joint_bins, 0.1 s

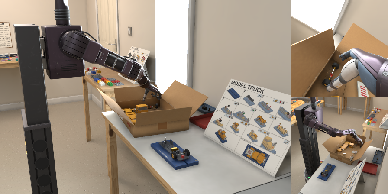R joints 63 -12 -93 50 29 -58 91, 564 183 69, 3 21 -98, 99 -11 0, 81, tips 12 -9 104, 20 87 105, 5 87 105, -8 34 56, -18 32 50. Torso joints 742. Base. Camera -168 -1348 575, 40 87 -28, 91 -42 -1

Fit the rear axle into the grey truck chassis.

125 125 127 120 126 134 127 255 128 128 128 128 128 128 128 128 128 128 128 128 128 128 128 128 128 128 128
